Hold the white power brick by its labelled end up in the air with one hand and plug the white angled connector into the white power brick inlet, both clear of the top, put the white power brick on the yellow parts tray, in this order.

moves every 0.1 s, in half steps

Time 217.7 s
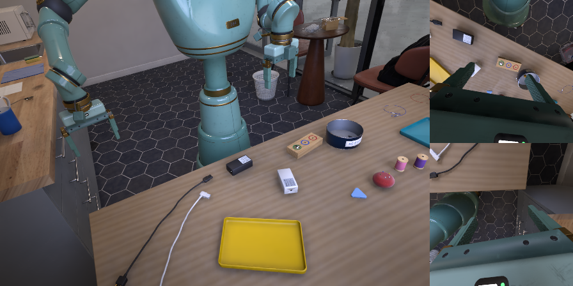C535 R398607411499600500420499440110e376521472 L545595462500600500580500560110e547558533

hold
R516496500500502500500 L504496500499496503500
R539494502500504500495 L508490498499488507496
R566490501500508500500 L513484495501478511500e498496492
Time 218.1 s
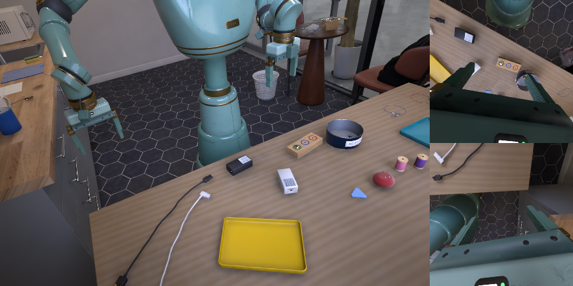C535 R404607411499600500419499442105e376521471 L546593462497600499576503565110e546558532

R588484499500510500500 L519480492501472515493e510494488
R601482498500512500500 L524476490500468518500e511494487
R606482500502512499494 L526472489500464521496e511494487
R608482499502512499500 L526468489501460522500e528492489
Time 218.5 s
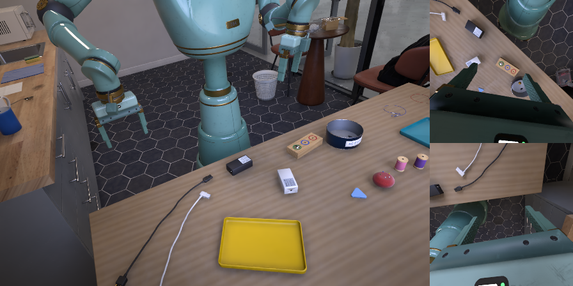C535 R425603410499600500414499449099e380523463 L551588459483599497556512582099e548557530

R609482501501512497497 L527468488501458522497e550490496
R609482501499512498500 L530468488501458522500e564488502
R609482501500512500497 L529466487500458525496e569486506
R608482499502514499500 L529466487500458525500e569484511
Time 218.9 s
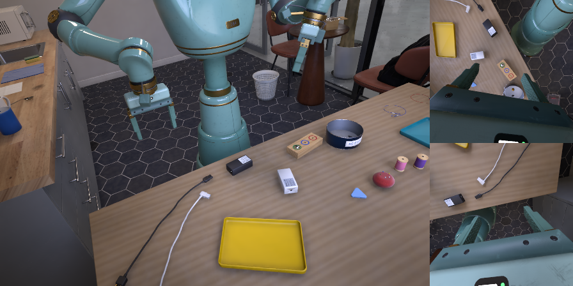C535 R449600410499600500410499457093e390530453 L557581457469594489525519595092e561554530

R608482499501514497497 L529466487499460523497e561484513
R609482501499512498500 L529466487499460523500
R609482501500512500497e586544470 L529466487499458523497
R608482499502512499500e591540472 L528466485502458524500
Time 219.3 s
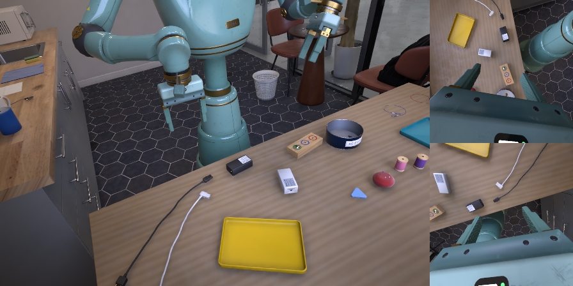C535 R472596410499600500406499466087e406540446 L563573454458588478492521597086e570552532

R608482499501512497497e592532473 L530468484502460524496
R608482499499512498500e595524474 L530468484499458523500
R607482502500512500497e599518477 L531466486499458523497
R607482502500512500500e601512480 L531466486501458522500
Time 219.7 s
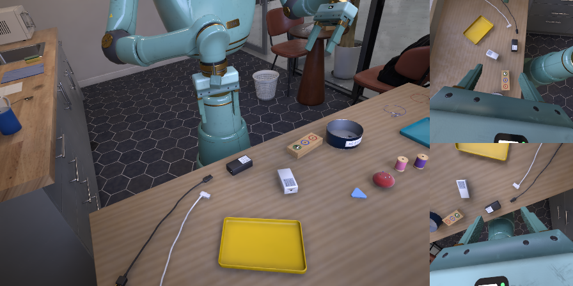C535 R495592410499600501403499475081e427546440 L570566450452580464459516590079e572551533

R609482501499514498497e601504485 L533466485501460522497
R608482499499514498500e603498488 L531468486500462521500
R608482499499512498497e603492493 L529470487499464519500
R605482501499512498500e602486496 L526474489500468516500
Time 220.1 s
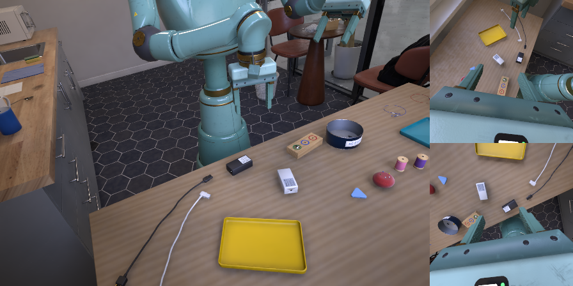C535 R518589410500600500401500485075e450545438 L577560447452572450434508575076e573551533

R600482501499512498500 L520478491499474514497
R586484500499510498500 L515484494499480512500
R570488499499508498500 L511488494500484509500
R549492499499506498500 L507490496501488506500
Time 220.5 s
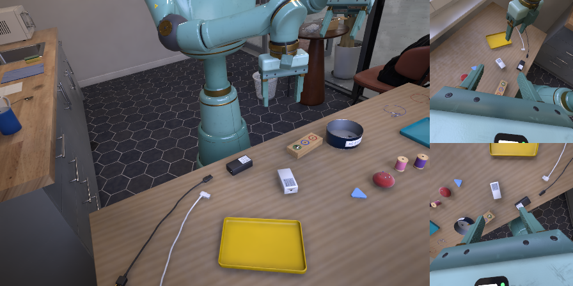C535 R536586410499600500400500492075e468540438 L580556446454569444424502565073e573551534

R532494501499504498497 L505490497500492504500
R522496499 L505492497499492503500
R522496499499502498500 L505494497499492503500
R518496500 L504496500
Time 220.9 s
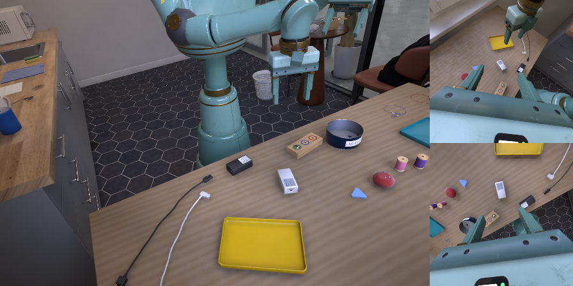C535 R541585410500600500400500494072e474537438 L581555445456567441420500560073e573551534

R507498501500502500500 L503498501499498503500
R501500502 L500498500
L498500501500500500500
hold
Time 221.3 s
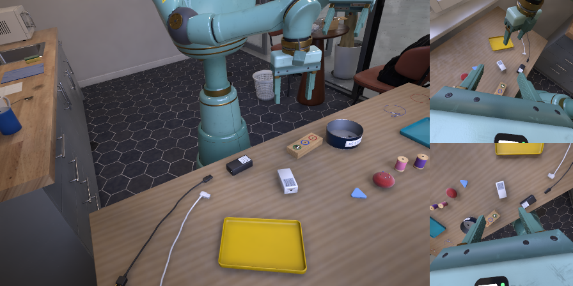C535 R542585410500600500400500494072e475537438 L581555445455567441420500560073e573551534

hold
hold
R500506500 L500504500e513502507
R500514500e501518502 L500512500e530506518
R500524500e502530504 L500522500e538514525
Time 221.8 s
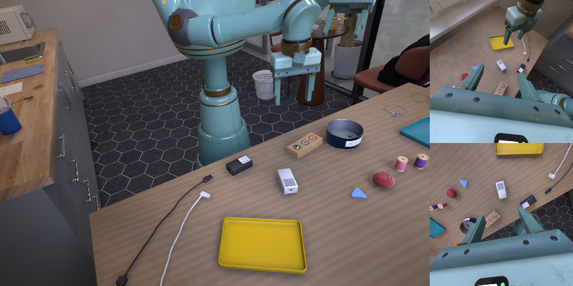C535 R542586410500600500400500494072e476538438 L581556445455567441420500560073e576552536

R500532500e501538502 L500532500e538522525
R498540501e500544500 L498540501e537528523
R498548501e499548503 L498546501e534530521
R498552501e499548503 L500552500e528532519
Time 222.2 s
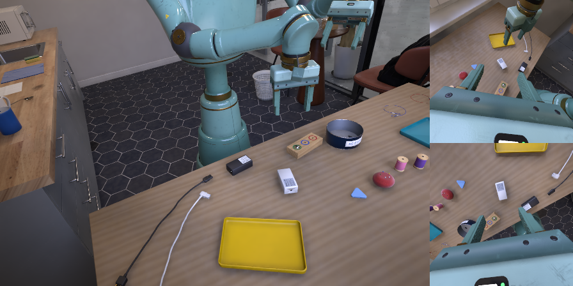C535 R542595410500600500400500494072e476548439 L581565445455567441420500560073e584557541

R500550500e501546502 L500550500e525532516
R500544500e500546500 L501544502e520532512
R500540500e500546500 L501540502e519532510
R498542501e500546500 L498540501e518532508
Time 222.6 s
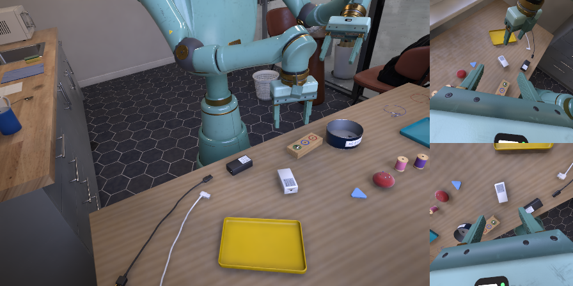C535 R542605410500600500400500494072e476557439 L581575445455567441420500560073e588564543

R498540501e500546500 L498540501e517532507
R500538500e501544497 L498538501e516532505
R500540500e501544497 L500540500e517534507
R500540500e501546497 L500540500e516534505
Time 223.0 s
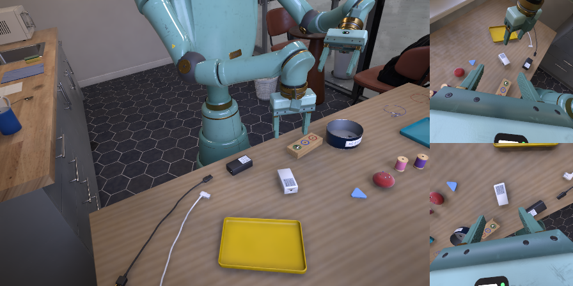C535 R542614410500600500400500494072e476567439 L581584445455567441420500560073e592571545

R498542501e499548498 L500542500e516534505
R498542501e499548498 L500540500e516534505
R498542501e501548497 L499542503e516534505
R501540502e501548497 L499540503e516534505
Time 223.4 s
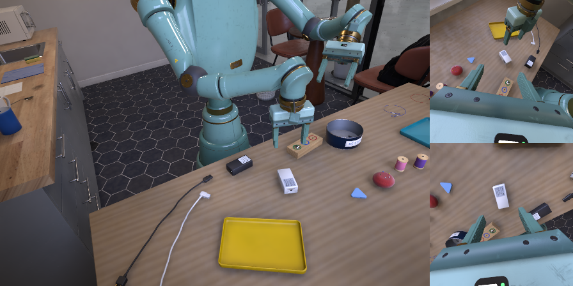C535 R541623410500600500400500494072e476577438 L581593445455567441420500560073e595579546

R501542502e501548497 L500540500e516534505
R500542500e501548497 L500540500e517532502
R498542501e501548497 L500542500e516532505
R498540501e500546496 L498540501e515532503
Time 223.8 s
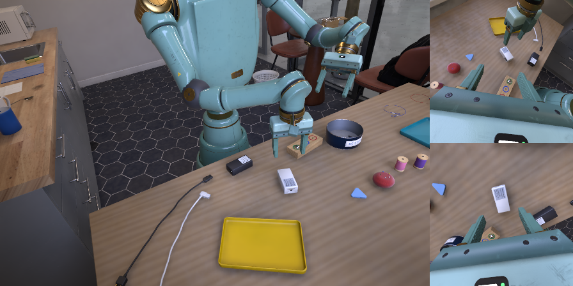C535 R542631410500600500400500494072e476588438 L581601445455567441420500560073e599586547

R500540500e500546496 L498540501e515532503
R500540500e502546495 L498540501e518532504
R500540500e500548496 L501540502e520530503
R500540500e500548496 L500540500e520530503
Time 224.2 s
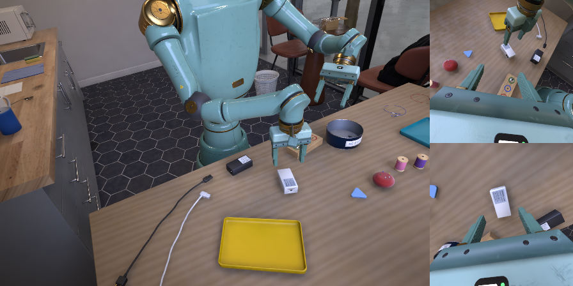C535 R542641410500600500400500494072e475598437 L581611445455567441420500560073e602593548

R498538501e499548494 L500536500e522528502
R499532503e500546491 L498532501e524526503
R500522500e500540491 L499524503e524518503
R500514500e500524491 L498514501e520506503
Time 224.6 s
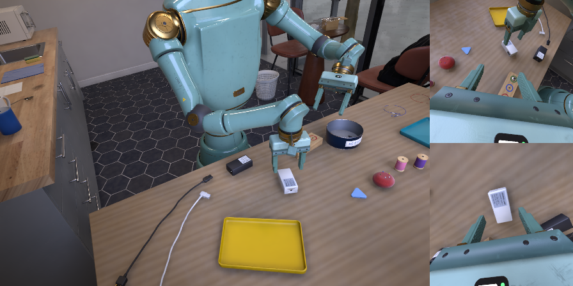C535 R542648410500600500400500494072e475608435 L581618445455567441420500560073e607598548

Le513494502
hold
hold
hold
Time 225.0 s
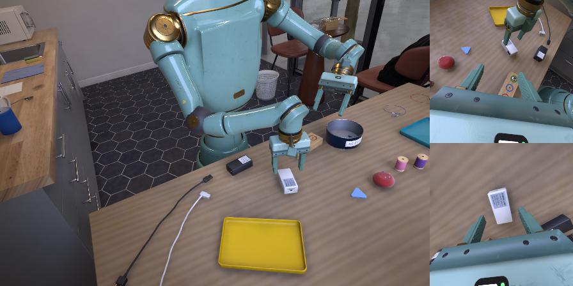C535 R542649410500600500400500494072e475608435 L581619445455567441420500560073e609597549

hold
R498514513500500500497
R498528526500500500495
R498538530
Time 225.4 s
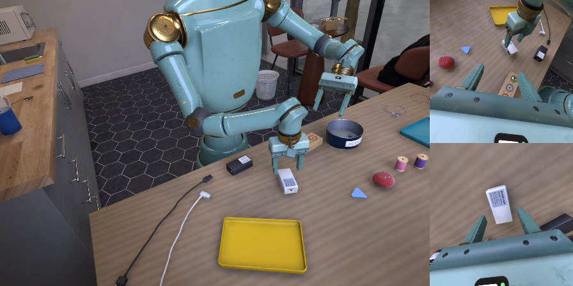C535 R541652412500600500400500494067e474610436 L581619445455567441420500560073e609597549

R498540526500498500496
R498542517
R499538507
R499526503
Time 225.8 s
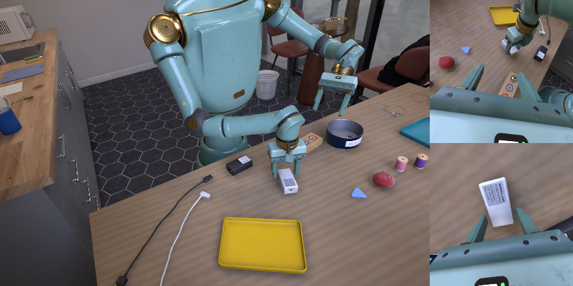C535 R541661416499600500400500493063e473612439 L581619445455567441420500560073e609597549

R500512500
R500506500
hold
hold
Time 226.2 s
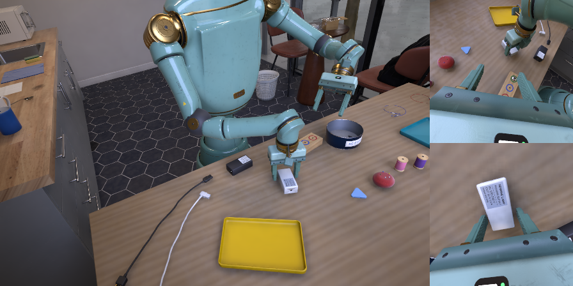C535 R541663416500600500400500493063e473613439 L581619445455567441420500560073e609597549

hold
R498500501499500498460
R498500501499500498460
R500500500500500500460
R500500500500500500490
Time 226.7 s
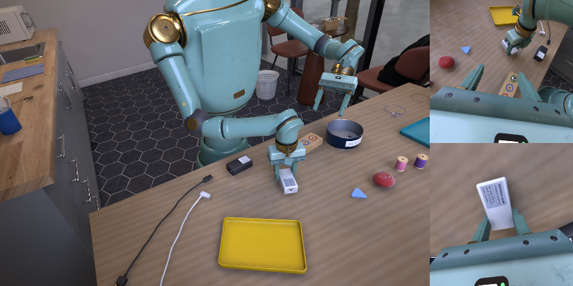C535 R541663416500600500400500493045e473613439 L581619445455567441420500560073e609597549

R500500500500500500490
R498500501500500500490
hold
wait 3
R500478500
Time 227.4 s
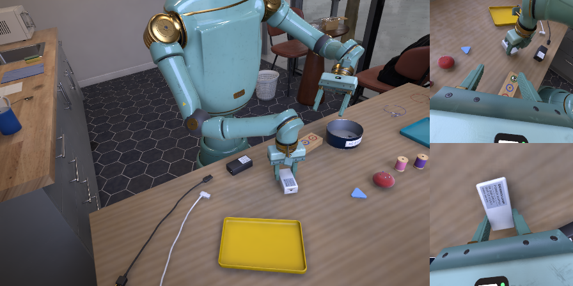C535 R541662416500600500400500493045e473613439 L581619445455567441420500560073e609597549

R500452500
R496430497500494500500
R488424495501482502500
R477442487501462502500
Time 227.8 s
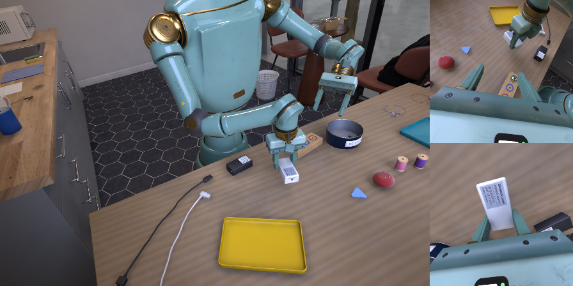C535 R540649415500600500401500484045e473611437 L581619445455567441420500560073e609597549

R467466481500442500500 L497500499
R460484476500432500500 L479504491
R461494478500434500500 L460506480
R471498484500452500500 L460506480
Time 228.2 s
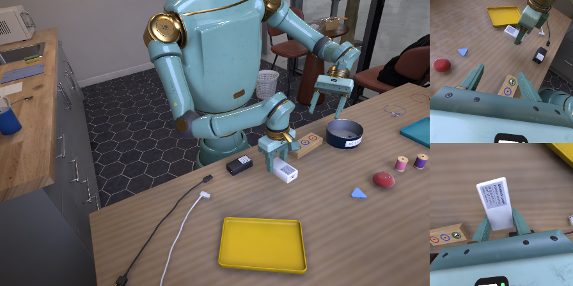C535 R532646411500600500419501441045e466610432 L576620442455567441420500560073e607598546

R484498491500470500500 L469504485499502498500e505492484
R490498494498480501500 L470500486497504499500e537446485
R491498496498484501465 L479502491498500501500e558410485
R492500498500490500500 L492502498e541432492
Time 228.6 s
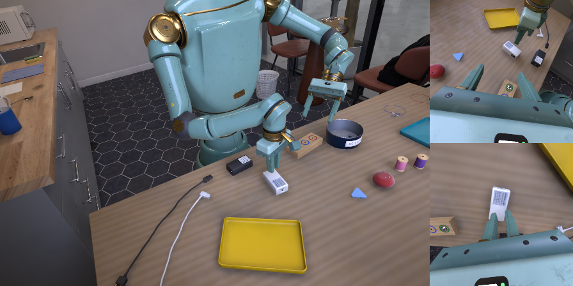C535 R530646409500600500428500430002e463610431 L571621439455567441420501560073e613589542

hold
hold
R500502504500506500540
R498506505500510500540
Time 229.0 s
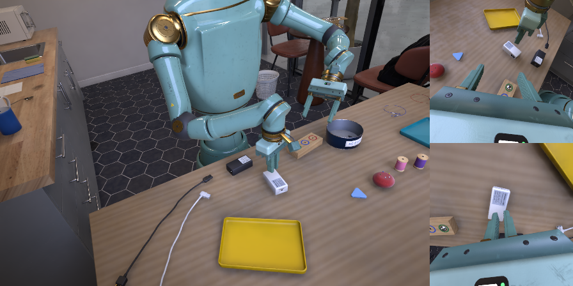C535 R530646410500600500427500432027e463610431 L571621440455567440420500560073e615586542

R499508507500514500540
R500508509500516500532
R501510511500516500500
R501510511500516500500
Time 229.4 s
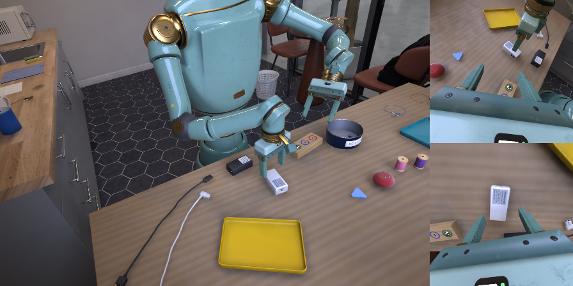C535 R530648411500600500420500440072e463611432 L571621440455567440420500560073e615586542

R500508509500518500500
R500508509500518500500
R500508509500516500500
R499510512500516500500
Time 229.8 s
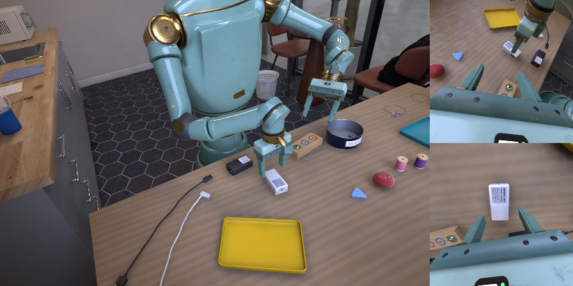C535 R530650413500600500413500451072e462612434 L571621440455567440420500560073e615586542

R499510512500516500500
R500510509500516500500
R500508509500516500500
R500510509500516500497
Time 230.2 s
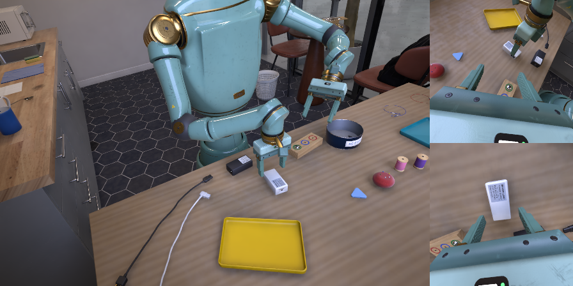C535 R530652415500600500408500462072e462613435 L571621440455567440420500560073e615586542

R500518509500514500500
R499528507500512500496
R499536503
R500538500
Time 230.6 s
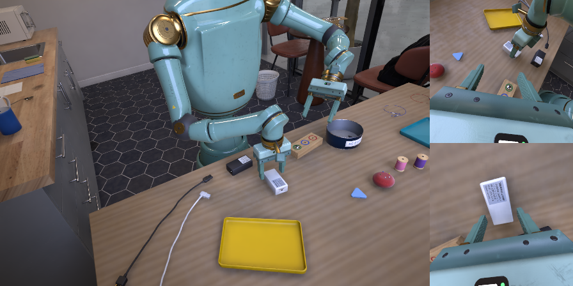C535 R530659416500600500405500468065e462615438 L571621440455567440420500560073e615586542

R500528500
R499516503
R498506501
R498502501
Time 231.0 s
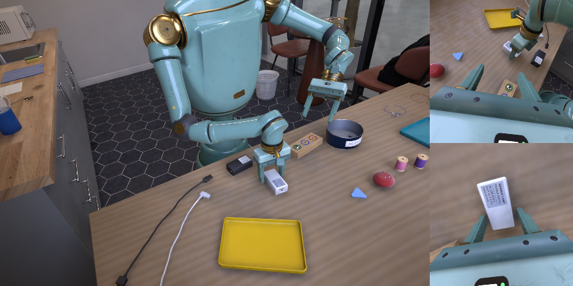C535 R530662416500600500405500468065e462616439 L571621440455567440420500560073e615586542

R500500500
R500500500
hold
R500500500500502500460
R500500500500502500460
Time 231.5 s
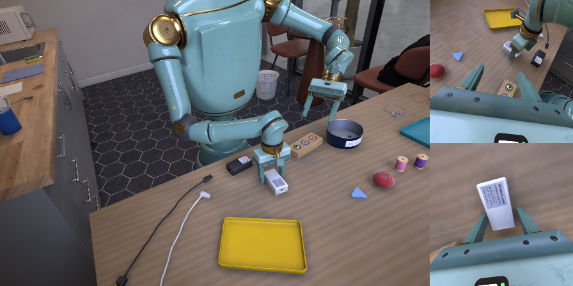C535 R530663416500600500405500469051e462616439 L571621440455567440420500560073e615586542

R500500500500500500460
R498498501500500500490
R498498501500500500490
R500498500500500500490
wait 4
R499498503
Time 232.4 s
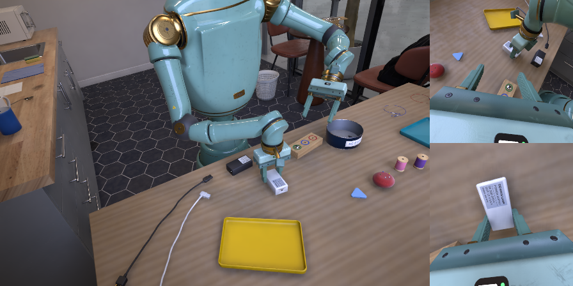C535 R530663416500600500405500469045e462616439 L571621440455567440420500560073e615586542

hold
hold
hold
R500474500
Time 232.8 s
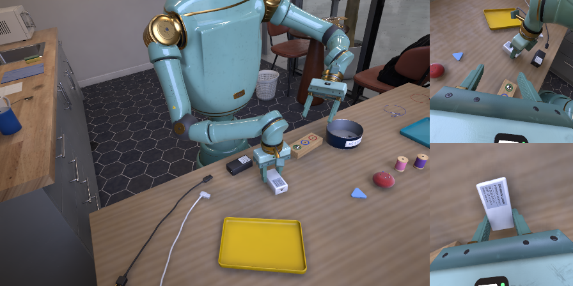C535 R530662416500600500405500469045e462616439 L571621440455567440420500560073e615586542

R497450499500498500500e504496495
R496430497500492500500
R493426495500482500500e495476462
R482442487500462500500e481468451
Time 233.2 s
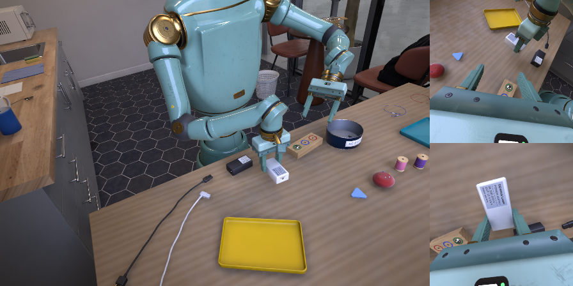C535 R529648415500600499408500460045e461613435 L571621440455567440420500560073e615586542

R474466480500448500500
R481484485500462500500 Le513472495
L498500501e520454491
R499498498 Le518454491
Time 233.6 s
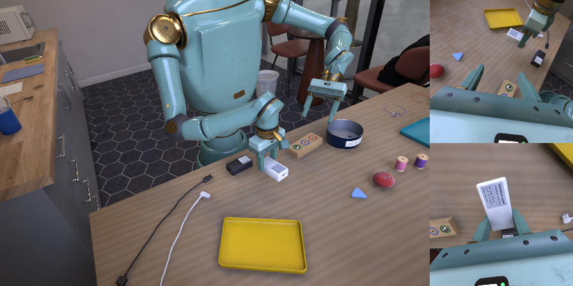C535 R526646413500600500419500441045e458610430 L571621439455567440420500560073e617581541

R500498500500500500500 Le512464493
Le510468493
Le510468493
Le509468491
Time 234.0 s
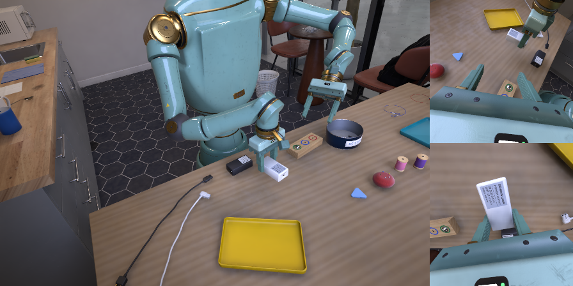C535 R526646413500600500419500441045e458610430 L571621440455567440420500560073e620573540

Le509468491
Le506468490
Le506468490
Le505468488
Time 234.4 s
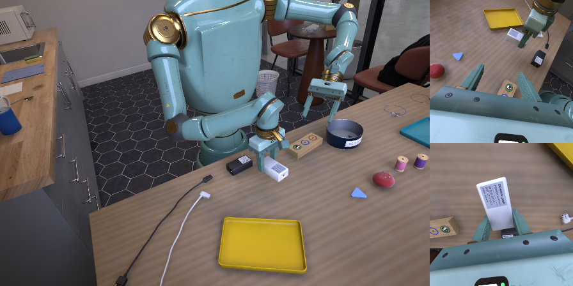C535 R526645413500600500419500441045e458610430 L571621439455566440420500560073e621567538

Le503470489
Le502468487
Le501466486
Le500466484
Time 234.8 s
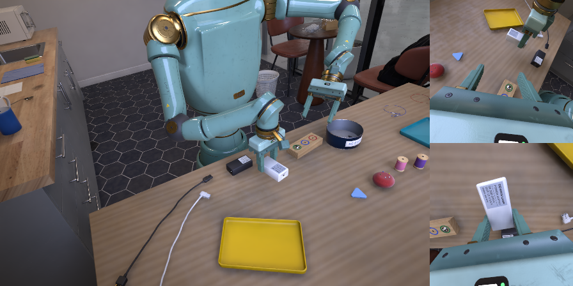C535 R526645413500600500419500441045e458610430 L571621440455567440420500560073e622560535

Le500468487
Le499468485
L498498501e498472488
Le497472486
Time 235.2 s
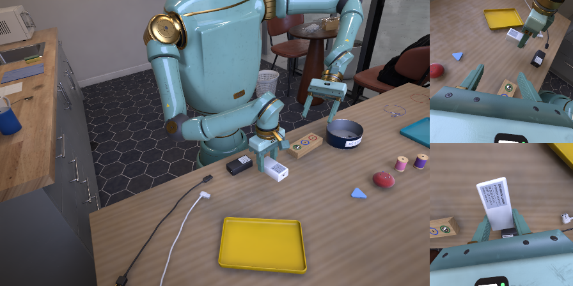C535 R526645413500600500419500441045e458610430 L571621440455567440420500560073e622553532

Le496470484
Le495472482
Le495476487
Le495478487
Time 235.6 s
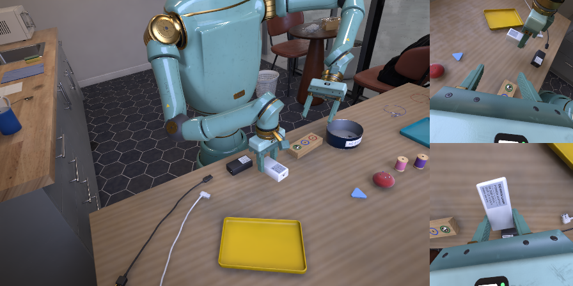C535 R526645413500600500419500441045e458610430 L571621439455566440420500560073e621548529

Le495480491
Le495482491
hold
Le496486493
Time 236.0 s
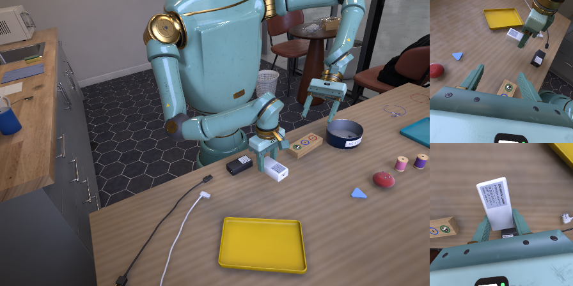C535 R526646413500600500419500441045e458610431 L571621440455567440420500560073e620544527

hold
Le496484493
hold
hold
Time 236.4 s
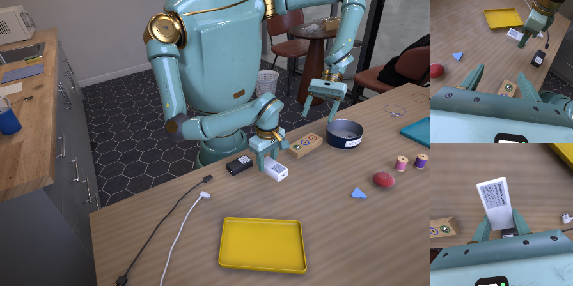C535 R526646413500600500419500441045e458610431 L571621439455567440420500560073e619542526

R497498499500498500500 Le496490493
R489498492500476500500 L483504493
R476496481500448500500 L463508481
R468496474500432500500e468488483 L443510469
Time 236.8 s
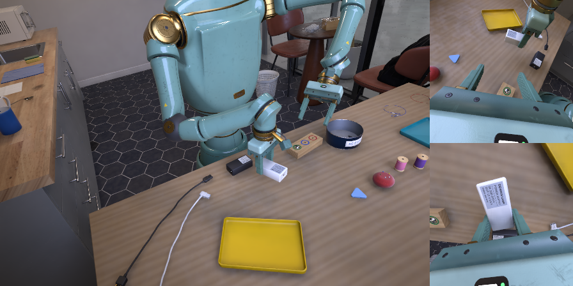C535 R522645410500600500437500423045e456610430 L566622437455567440420500560073e617540520

R466496475499430498500e465488480 L429514465
R466496475499430498500e469492489 L424516463
R466496475500430500500e475498495 L423516462
R467496472498430501500e478498498 L423514462
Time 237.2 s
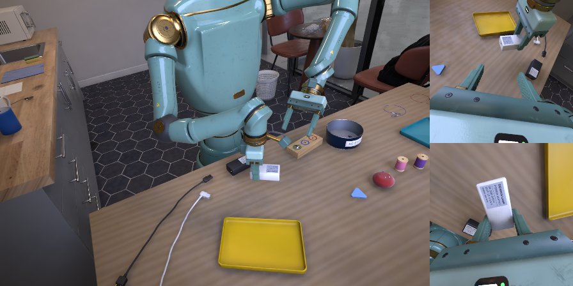C535 R515645405500600500484500401045e449608427 L550626428455567440420500560073e606537503

R468498474498430501500e479500500 L423516462
R468496474500430500500e478498501 L423516462
R468496474500430500500e479498502 L421516463
R468496474499430498500e480500501 L421516463500500500500
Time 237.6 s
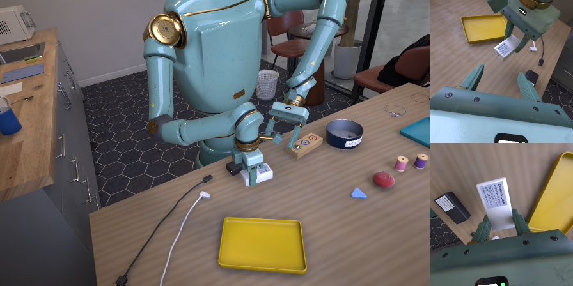C535 R509644399500600500535500406045e445608427 L533629420455567441420500560073e591538489

R466496475497430499500e480500501 L424516463
R470496478498438501500e485500501 L429514465
R476496481500448500500 L436512469
R484498486500462500500 L451510476
